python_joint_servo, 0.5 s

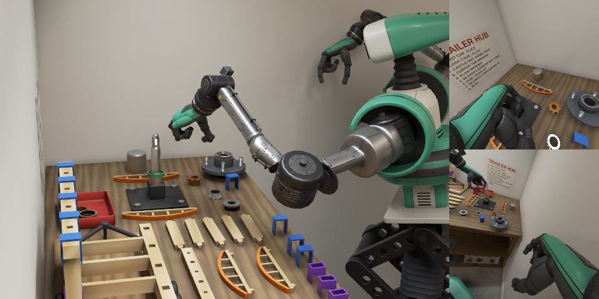R joints 82 109 -29 134 125 -75 26, 328 -262 1126, -6 25 -97, 97 25 1, 36, tips 15 11 125, 15 82 126, 7 44 74, -10 40 66, -22 39 59. L joints 76 63 -42 106 77 -75 44, 569 235 1029, 0 -37 -93, -100 -2 0, 34, tips 15 -13 109, 15 -80 110, 6 -44 74, -9 -40 66, -21 -39 60. Torso joints 192. Base. Camera -154 1719 1541, 37 -88 -31, -92 -40 2
right.servo_j([1.436, 1.911, -0.506, 2.332, 2.185, -1.311, 0.456])
right.gripper.move(0.036)
right.move_thumb(0.015, 0.011, 0.125)
right.move_index(0.015, 0.082, 0.126)
right.move_middle(0.007, 0.044, 0.074)
right.move_ring(-0.010, 0.040, 0.066)
right.move_little(-0.022, 0.039, 0.059)
left.servo_j([1.318, 1.099, -0.737, 1.844, 1.349, -1.314, 0.774])
left.gripper.move(0.034)
left.move_thumb(0.015, -0.013, 0.109)
left.move_index(0.015, -0.080, 0.110)
left.move_middle(0.006, -0.044, 0.074)
left.move_ring(-0.009, -0.040, 0.066)
left.move_little(-0.021, -0.039, 0.060)
torso.move(0.192)
base.move(0.000, 0.000, 0.000)

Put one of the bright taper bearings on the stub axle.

right.servo_j([1.434, 1.911, -0.510, 2.334, 2.182, -1.308, 0.456])
right.gripper.move(0.037)
right.move_little(-0.021, 0.039, 0.059)
left.servo_j([1.073, 1.234, -0.842, 2.098, 1.138, -1.057, 1.023])
left.gripper.move(0.033)
left.move_middle(0.006, -0.044, 0.073)
left.move_ring(-0.009, -0.040, 0.065)
torso.move(0.193)
